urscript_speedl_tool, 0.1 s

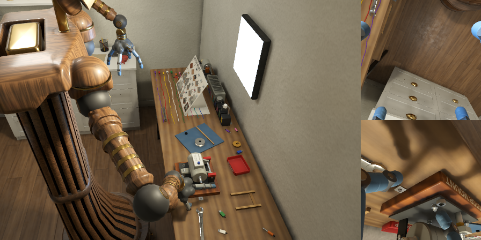R 67 1280 918, 26 89 36, -22 -31 92, 83, tips 0 -51 179, 146 0 157, 0 52 179, -146 0 158. L -338 951 1684, 0 100 0, -16 0 -99, 195, tips 0 110 179, 110 0 179, 0 -110 179, -110 0 179. Base. Camera 2166, 2 64 77, 100 -2 0

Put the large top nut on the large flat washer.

speedl(in_tool([-0.001, 0.005, -0.001, 0.03, -0.03, -0.02]), a=5) # right
rq_move(150) # right
set_thumb([0.000, 0.030, -0.005]) # right
set_index([0.000, 0.000, 0.000]) # right
set_middle([-0.002, -0.026, 0.002]) # right
set_ring([0.000, 0.000, 0.000]) # right
speedl(in_tool([0.000, 0.000, 0.000, 0.00, 0.00, 0.00]), a=5) # left
rq_move(0) # left
set_thumb([0.000, 0.000, 0.000]) # left
set_index([0.000, 0.000, 0.000]) # left
set_middle([0.000, 0.000, 0.000]) # left
set_ring([0.000, 0.000, 0.000]) # left
set_base([0.000, 0.000, 0.00])
